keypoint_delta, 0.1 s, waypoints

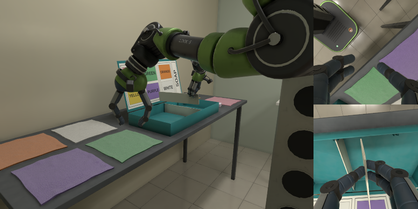R 206 230 1196, -24 95 19, -62 0 -79, 0, tips 0 -7 144, 12 6 146, -12 7 146. L -75 189 594, -2 100 2, -100 -2 1, 40, tips 0 29 146, 12 -28 146, -12 -28 146. Base. Camera 399, 0 23 97, 100 0 0

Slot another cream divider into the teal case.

R500500500501500500501500500t500524486i500478487m500474484 L501500501494499498503500499t500500500i500500500m500500500 B500556500
